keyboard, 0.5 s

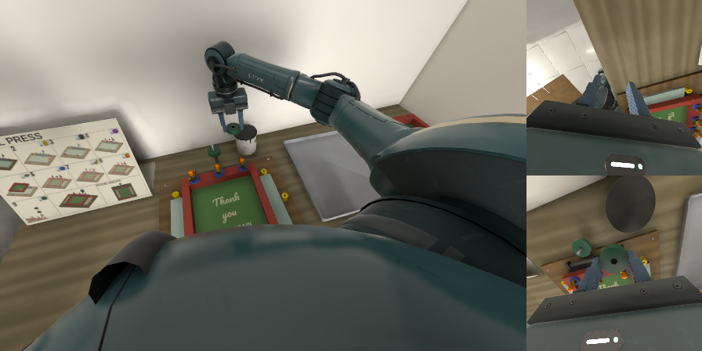R -105 385 501, 1 100 0, 97 -1 25, 47. L -449 328 -7, 0 100 -1, 24 1 97, 45. Base. Head -31 53. Camera 1364, 0 80 60, 100 0 0

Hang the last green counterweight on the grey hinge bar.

R> a80 f2 s5 q4 x9
